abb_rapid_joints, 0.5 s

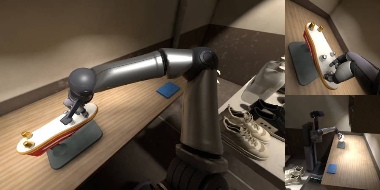R joints 138 39 65 117 99 54 -134, 449 1 172, 0 0 -100, 86 51 0, 15, tips 10 19 105, 13 56 106, 6 36 62, -9 34 56. Torso joints 654. Base. Head -36 44. Camera 117 -51 510, 58 -42 -70, -59 -81 0
MoveAbsJ [137.8,39.4,65.1,116.8,99.4,54.4,-133.8], vmax, fine, tool0;
g_MoveTo 14.6;
Set_thumb [10.3,18.8,105.0];
Set_index [12.6,55.9,105.5];
Set_middle [5.7,36.2,62.1];
Set_ring [-8.8,33.9,55.7];
Set_torso [653.5];
Set_base [0.0,0.0,0.0];
Set_head [-36.1,44.4];

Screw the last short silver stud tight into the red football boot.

MoveAbsJ [136.2,44.8,65.2,116.0,102.0,54.1,-144.5], vmax, fine, tool0;
g_MoveTo 10.9;
Set_thumb [12.6,22.7,104.7];
Set_index [12.5,56.0,105.2];
Set_middle [5.7,36.4,61.5];
Set_ring [-8.8,34.1,55.3];
Set_base [-0.1,0.4,0.0];
Set_head [-36.0,44.4];
